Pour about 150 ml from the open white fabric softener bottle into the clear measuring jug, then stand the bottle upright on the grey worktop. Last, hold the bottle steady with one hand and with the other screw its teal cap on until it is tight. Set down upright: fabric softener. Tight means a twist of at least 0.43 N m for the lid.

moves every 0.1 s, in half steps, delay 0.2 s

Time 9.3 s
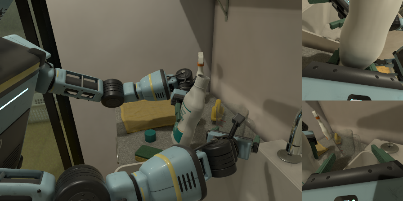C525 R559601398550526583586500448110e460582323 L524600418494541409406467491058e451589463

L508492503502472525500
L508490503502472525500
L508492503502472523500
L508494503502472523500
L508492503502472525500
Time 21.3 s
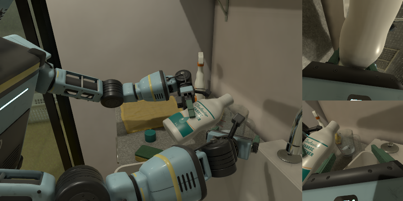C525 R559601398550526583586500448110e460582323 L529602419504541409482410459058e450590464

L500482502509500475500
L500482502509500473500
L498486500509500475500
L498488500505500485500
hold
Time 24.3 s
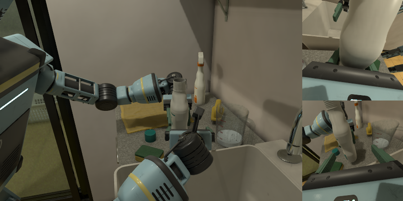C525 R520598403508530595600500491110e452600311 L517608425497542409400500503058e442596470

R492498501 L500514500
L500506502500500500500
hold
hold
hold
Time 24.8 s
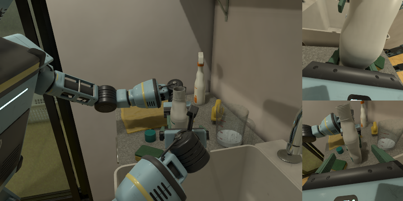C525 R516598404503531595600500497110e452600310 L517615425497542409400500504058e442597469

hold
hold
hold
R502500502
hold
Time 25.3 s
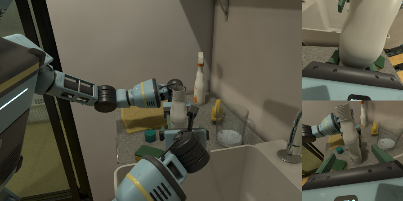C525 R516598404503531595600500497110e452600310 L517615425497542409400500503058e442597469

hold
hold
R500500498500500500496 L501504496502500500532
hold
R500500500500500500496
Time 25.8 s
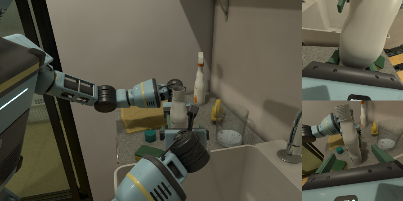C525 R516598404503531595600500497110e452600310 L517615425497542409400500503058e442597469

L500500500
R500498500500500500496
hold
R500500500500500500497
hold
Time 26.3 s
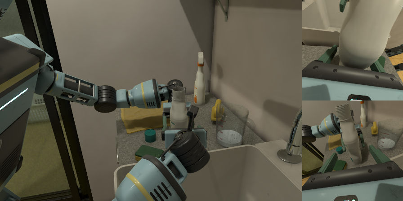C525 R516598404503531595600500497098e452600310 L517615425497542410400500503090e442597469

hold
hold
L499498506
L499496514
R499500504 L502494533
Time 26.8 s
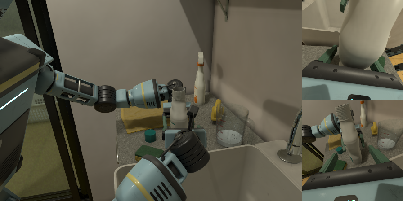C525 R516598404503531595600500497095e452600310 L517615425497542410400500503090e442597469

R500500510502500500500 L503492549
R500502520 L501490563e508478512
R501504531504500501500 L497490571504500501500
R500506543504500499500 L492494566510500500500
R501506551506500499500 L487498552518502499500
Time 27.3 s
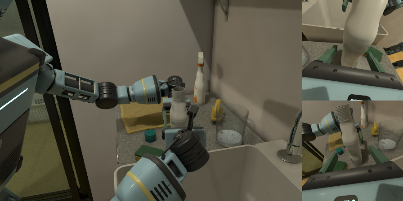C525 R516598406503530595600500497095e452600312 L517613435497542410400500503090e443594471

R500506555506500499500 L477506537527502499500
R500508555506500499500 L471512523533502498500
R499508553506500499500 L469514517537502497500
R500504547506502499500 L467514514539502497500
R500504535504502501500 L467514514537502498500
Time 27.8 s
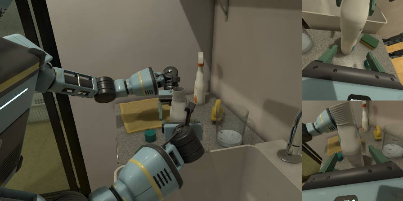C525 R516599418503525597600500497095e452596323 L513614447497557418400500504090e439591479

R500502522502500500500 L469514515537504498500
R502502513502500500496 L469512517537504498496
L467512516537502497500
R500500500500500500496 L467510516537502497496e478496518
L469510517539502499500
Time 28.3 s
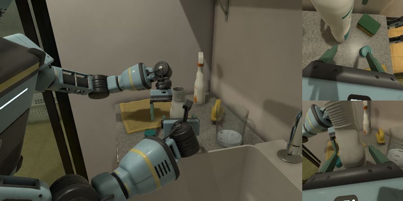C525 R516601428503521598600500497092e452593330 L503618452497584446400501507086e430590487

R500500500500500500496 L471510517539502499496e486484520
L469510517537502498500e485472528
R500500500500500500496 L469508517535504498496
L473506513531502497500
R500500500500500500496 L480504511525502498500
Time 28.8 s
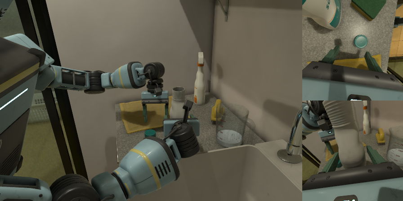C525 R516601429503521598600500497084e452593330 L494621456499598480400500509078e425586493

L486502508516502499500e497488508
R500500500500500500496 L493502505508500499500e499488506
hold
R500500500500500500496 L500500500500500500497
hold
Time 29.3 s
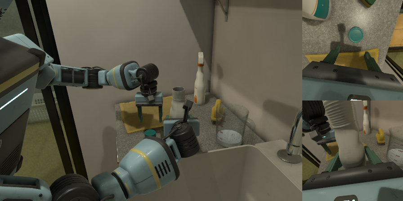C525 R516601429503521598600500497072e452593330 L489622459500600500401500510074e423583496

R500500500500500500496
hold
R500500500500500500496
hold
R500500500500500500496
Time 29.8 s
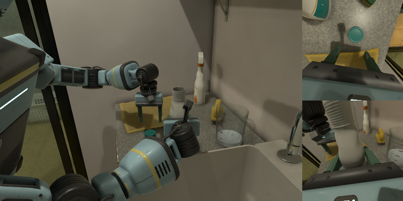C525 R516601429503521598600500497065e452593330 L489622459500600500401500510071e423583496

hold
hold
R500500500500500500505
L500502500
hold
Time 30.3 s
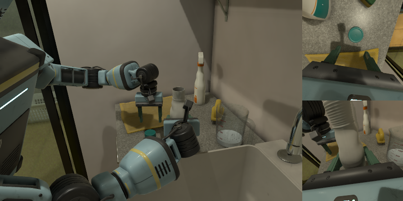C525 R516601429503521598600500497064e452593330 L489622459500600500401500510071e423583496

hold
hold
L501506496
L499512492
L499522486
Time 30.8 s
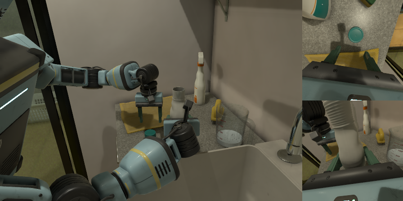C525 R516601429503521598600500497064e452593330 L489622459500600500401500510071e423583496

L498530479
L496538475
L495542471
L497540473
L498534477
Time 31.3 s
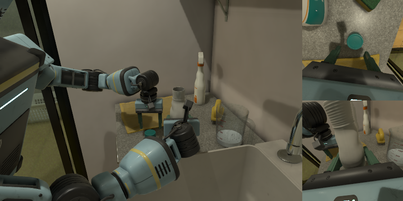C525 R516601429503520598600500497064e452593330 L489628455500600500401500510071e424586494

L497524485
L498516489
L499508494
L500502498
hold
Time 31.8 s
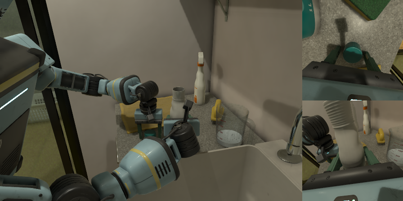C525 R516601429503520598600500497064e452593330 L488637449500600500401500510071e424590491

L500500500500500500496
L500500500
hold
L500500500500500500496
hold
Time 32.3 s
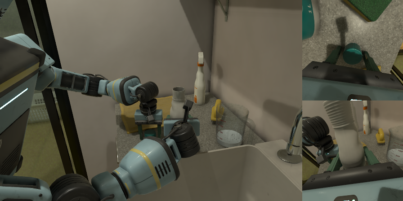C525 R516601428503520598600500497064e452593330 L488638449500600500401500510067e424590491

L500500500500500500496
hold
L500500500500500500496
hold
L500500500500500500496
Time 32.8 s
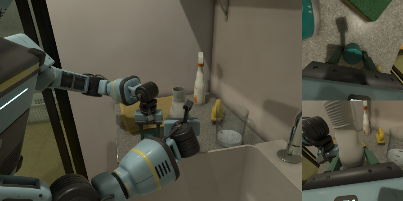C525 R516601429503520598600500497064e452593330 L488638449500600500401500510059e424590491

hold
L500500500500500500496
hold
L500500500500500500496
hold
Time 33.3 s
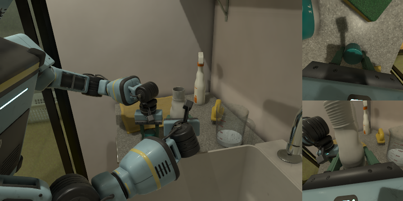C525 R516601428503520598600500497064e452593330 L488638449500600500401500510049e424590491

hold
hold
hold
L500486502
L498472502
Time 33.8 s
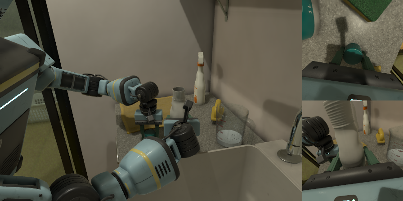C525 R516601428503520598600500497064e452593330 L488638449500600500401500510049e424590491

L493450505
L489432506
L490418500500494500500e511454518
L494410489498488498500e518436522
L503410472499480496500e528434511
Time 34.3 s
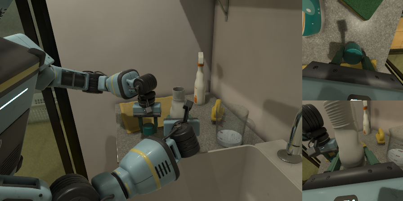C525 R516601429503520598600500497064e452593330 L487627450501600500401501510049e424586493

L510412453499474494500e541440497
L519416440497470491500e549442486
L522418433498468489500e555440477
L525416431498466489500e556432471
L525416431498466489500e555426467
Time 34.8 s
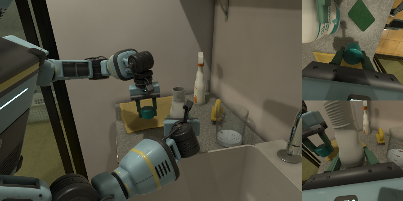C525 R516601429503520598600500497064e452593330 L488604441506600500401506490049e434570495

L526416434498466489500e552424461
L526420436498466489500e546428458
L527426442496464491500e538428456
L529438450497464495500e532432455
L535450466496466499500e529444454
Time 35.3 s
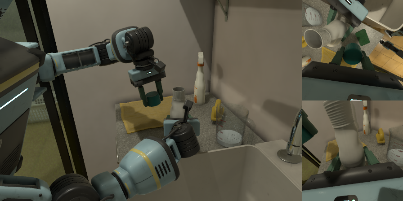C525 R516601429503520598600500497064e452593330 L495581423516599502410515459049e448550484

L536466478495466503500e521456461
L540480493495466507500e516468468
L542488502494466511500e515482470
L544494504494466513500e518490467
L542496503496466511500e516484466
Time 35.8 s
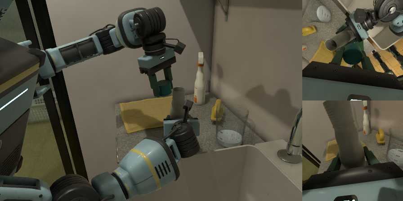C525 R516601428503520598600500497064e452593330 L504569414514599504429512431049e455536473

L538496503496470509500e514480470
L532496504497474508500e511486474
L524498504497480506500e509494481
L514498502497482504500e506498487
L506500501498450502500e505498493
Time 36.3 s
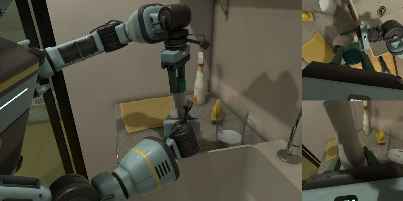C525 R516601428503520598600500497064e452593330 L515568415502600501451502413049e459532465

L502498498500414500500
L500500500500400500500
L500500500500396500500
L500500500500394500500
L500500500500394500500e498488498
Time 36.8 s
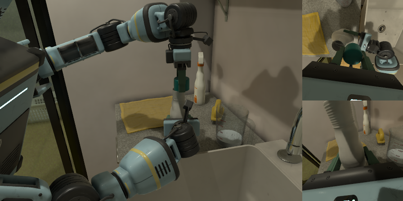C525 R516601428503520598600500497064e452593330 L517567415500600500507500400049e460531463

L500500500500394500500
L500500500500394500500
L500500500498394500500
L500500500498402500500
L500500500500440502500
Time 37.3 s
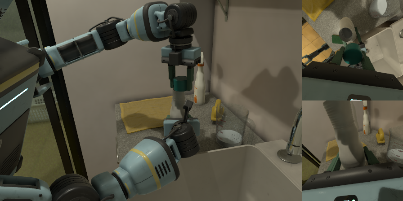C525 R516601429503520598600500497064e452593330 L517567415500600501588500452049e459529463

L500500500500478502500
hold
hold
L499502506504500499500
L498502512508500499500
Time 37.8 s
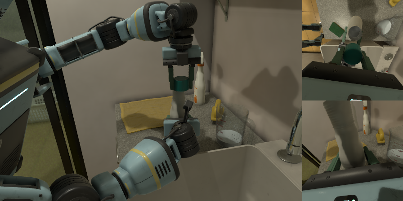C525 R516601428503520598600500497064e452593330 L517567415500600500600500498049e459529463

L498504520512500500500
L497506528516500499500
L496506532520500500500
L496504532520500500500
L498504524516502501500e494484499
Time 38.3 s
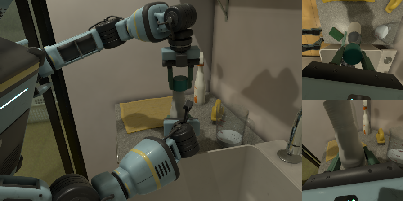C525 R516601428503520598600500497064e452593330 L516569419500600509600500498049e459528463

L499504516510500500500e494482499
L500506510e496488501
L499510506e495494505
L499508504
L499504504
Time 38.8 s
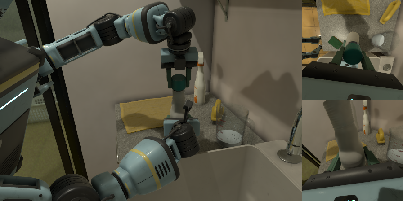C525 R516601428503520598600500497064e452593330 L516570425500598521600500498049e458525463

L501502508
L502502513
L501504508498500500500
L500506502496500501500
L500508500487500502500
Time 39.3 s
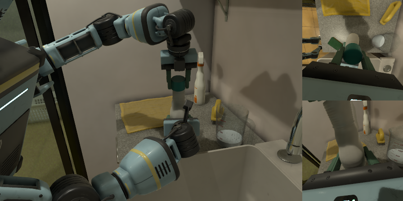C525 R516601428503520598600500497064e452593330 L516571427500598521600500498049e457525465

L500510498482500501500
L500510498476500500500
L501510496476502500500
L500508498484500501500
hold
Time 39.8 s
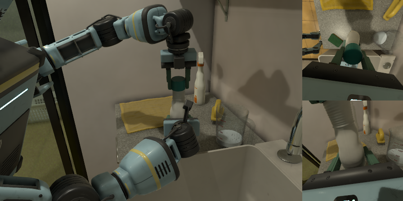C525 R516601428503520598600500497064e452593330 L516572427500600510600500498049e455527470

hold
L500510500
L500514500
hold
hold
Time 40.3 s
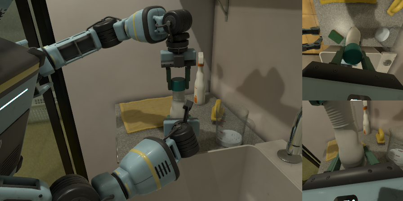C525 R516601428503521598600500497064e452593330 L516572427500600499600500498049e454529472

L500512500
L500508500
L500504498506502501500
L500498498508502501500
L499494496512500500500
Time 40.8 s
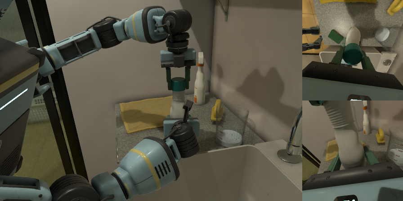C525 R516601428503521598600500497064e452593330 L516573427500600499600500498049e454529472

L499490496518500499500
L501494494520500500500
L501498494520500500500
L501498494516500499500
L498500498510500500500
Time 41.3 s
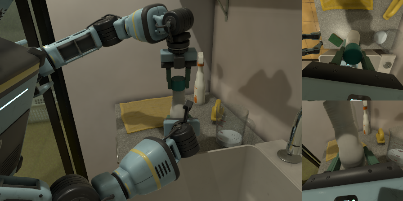C525 R516601428503521598600500497064e452593330 L516571426500599512600500498049e456526467

L500504500
L500508502
L500508502
L501506504
L501504508
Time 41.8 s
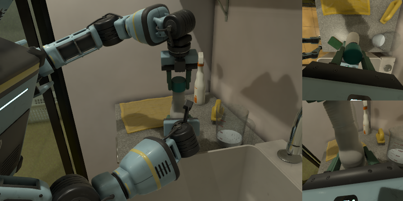C525 R516601429503521598600500497064e452593330 L516572426500598521600500498049e458525464

L500502512
L500504510498500500500
L499506506496500499500
L500508502490500500500
L500508500482500501500
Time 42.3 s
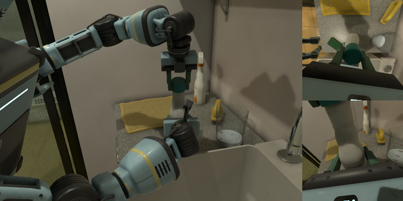C525 R516601429503521598600500497064e452593330 L516573427501598520600500498049e457526466

L500506500475500502500
L500504500475500502500
L500502500486500501500
L500502500
L500500500500500500500
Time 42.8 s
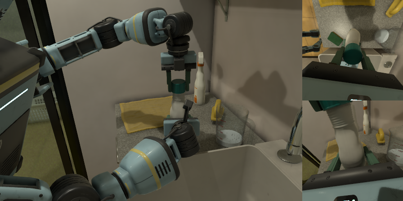C525 R516601429503521598600500497064e452593330 L516574427500600504600500498049e455530471

L500500500
L500500500500500500505
L500506500
L500514500
L500522500
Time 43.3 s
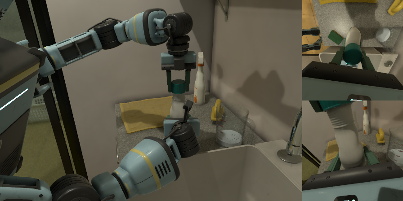C525 R516601429503520598600500497064e452593330 L516575427500600500600500498048e455530472

L502526500
L500522500
L500516498500504500500
L502510498500526498500
L502510500498554498500
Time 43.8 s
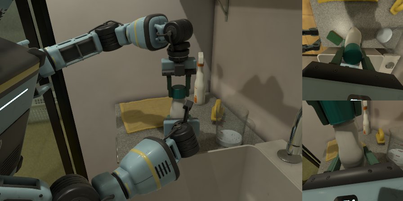C525 R516601429503521598600500497063e452593330 L516580427499600500600501498049e455532472

L502510500498582500500e499504504
L502510500500602500500e499504504
L502510500500610498500e499506504
L502510500498610500500
L502510500498612500500
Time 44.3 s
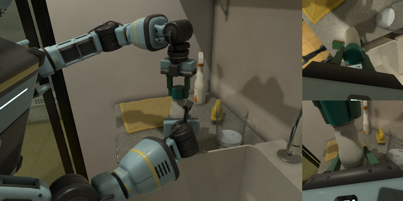C525 R516601428503520598600500496063e452593330 L516580427499600501582501443048e455533472

L502508498500610500500
L502508498500610500500
L502508498498610500500
L502508498498612500500
L502508498500612500500e502504498
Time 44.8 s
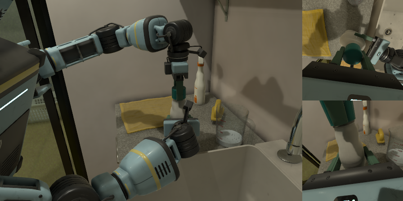C525 R516601428503520598600500496063e452594330 L516580427500600501494501400048e455535473

L503508496500612500500e498502502
L501508496500612500500
L500508498500610500500
R500500502498500500500 L500508498500612500500
L500508498500612500500
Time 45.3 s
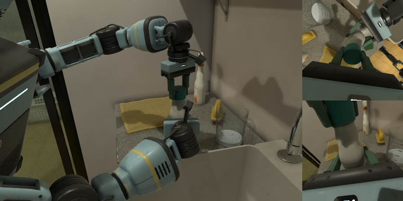C525 R516601428504520598600500496063e452594330 L516580427500600500411500455048e456536473

L501506496500612500500
L501506496500612500500
L501506496500612500500e498500502
L498506498500612500500
L498506498500608500500
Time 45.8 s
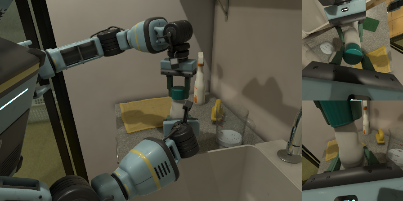C525 R516601428504520598600500496063e452594330 L516580427500600500416500554048e456538473

R502500502 L498506498500590500500
L500506498500570500500
L498506498500550500500
L498504498500534500500
L498504498500526500500
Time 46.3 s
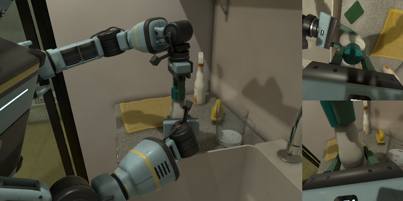C525 R516601428503520598600500497063e452594330 L516580427500600500488500599048e456539473

L498504498500522500500
L498504498
L496504497500512500500
hold
hold
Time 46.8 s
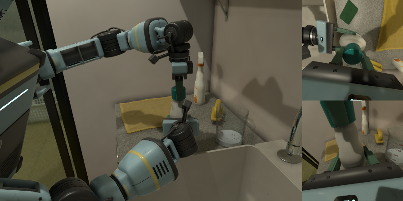C525 R516601429506521598600499494064e451595329 L517580427500600500506500600048e456539473

R498500500500494502540 L496506497500510500537
R498500500500494502540
R498500500500494502540
hold
hold
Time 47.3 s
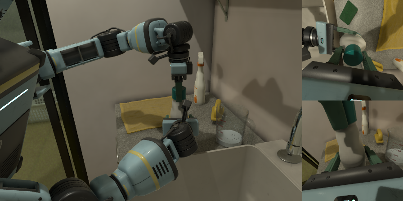C525 R516600429506521598600499494080e451595330 L516581427500600500509500600064e456539473

hold
hold
hold
R501500494 L500492500
R501498486 L500482500
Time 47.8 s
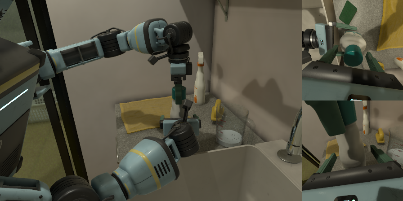C525 R516601429504521598600500496105e452594330 L516581427500600500511500599085e456539473

R499496469 L500462498
R497492451 L500442498
R496488432 L500428498
R496486420502498500500 L500426500
R498488422 L500436500e499462486
